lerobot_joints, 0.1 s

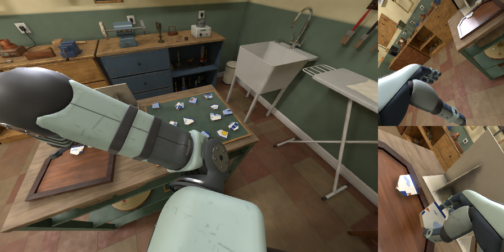R joints 135 -12 -5 100 17 -4 39, 586 -263 74, 6 -7 -100, 80 -59 9, 31, tips 13 8 105, 13 66 105, 6 38 52, -8 36 47. L joints 169 71 47 100 80 -29 -88, 423 377 274, 1 0 -100, -87 50 -1, 81, tips 13 10 103, 18 -89 104, 3 -90 105, -11 -90 102. Torso joints 678. Base. Head -75 50. Camera 72 -73 568, 17 -62 -77, -96 -26 0
{"right_j1.pos": 134.8, "right_j2.pos": -12.5, "right_j3.pos": -5.2, "right_j4.pos": 100.2, "right_j5.pos": 17.0, "right_j6.pos": -3.6, "right_j7.pos": 39.0, "right_grip.pos": 39, "right_thumb_x.pos": 12.5, "right_thumb_y.pos": 8.3, "right_thumb_z.pos": 104.6, "right_index_x.pos": 12.7, "right_index_y.pos": 65.9, "right_index_z.pos": 105.3, "right_middle_x.pos": 5.5, "right_middle_y.pos": 38.0, "right_middle_z.pos": 52.4, "right_ring_x.pos": -8.2, "right_ring_y.pos": 35.7, "right_ring_z.pos": 47.3, "left_j1.pos": 168.9, "left_j2.pos": 71.0, "left_j3.pos": 46.8, "left_j4.pos": 99.5, "left_j5.pos": 80.3, "left_j6.pos": -29.1, "left_j7.pos": -88.4, "left_grip.pos": 100, "left_thumb_x.pos": 12.6, "left_thumb_y.pos": 10.3, "left_thumb_z.pos": 103.3, "left_index_x.pos": 17.7, "left_index_y.pos": -89.0, "left_index_z.pos": 104.3, "left_middle_x.pos": 3.4, "left_middle_y.pos": -89.5, "left_middle_z.pos": 105.3, "left_ring_x.pos": -10.6, "left_ring_y.pos": -90.1, "left_ring_z.pos": 102.1, "t1.pos": 678.2, "forward.pos": 0.0, "left.pos": 0.0, "turn_left.pos": 0.0, "pan.pos": -74.6, "tilt.pos": 50.3}

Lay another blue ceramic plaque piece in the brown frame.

{"right_j1.pos": 127.7, "right_j2.pos": -12.8, "right_j3.pos": 1.9, "right_j4.pos": 86.5, "right_j5.pos": 31.8, "right_j6.pos": -14.6, "right_j7.pos": 45.8, "right_grip.pos": 19, "right_thumb_x.pos": 13.0, "right_thumb_y.pos": 20.4, "right_thumb_z.pos": 103.6, "right_index_x.pos": 13.8, "right_index_y.pos": 54.5, "right_index_z.pos": 104.2, "right_middle_x.pos": 5.6, "right_middle_y.pos": 38.0, "right_middle_z.pos": 52.4, "right_ring_x.pos": -8.2, "right_ring_y.pos": 34.9, "right_ring_z.pos": 48.0, "left_j1.pos": 169.0, "left_j2.pos": 71.0, "left_j3.pos": 46.8, "left_j4.pos": 99.5, "left_j5.pos": 80.3, "left_j6.pos": -29.2, "left_j7.pos": -88.4, "left_grip.pos": 100, "left_thumb_x.pos": 12.6, "left_thumb_y.pos": 10.3, "left_thumb_z.pos": 103.3, "left_index_x.pos": 17.7, "left_index_y.pos": -89.0, "left_index_z.pos": 104.3, "left_middle_x.pos": 3.4, "left_middle_y.pos": -89.5, "left_middle_z.pos": 105.3, "left_ring_x.pos": -10.6, "left_ring_y.pos": -90.1, "left_ring_z.pos": 102.1, "t1.pos": 677.6, "forward.pos": 0.0, "left.pos": 0.0, "turn_left.pos": 0.0, "pan.pos": -74.6, "tilt.pos": 50.3}
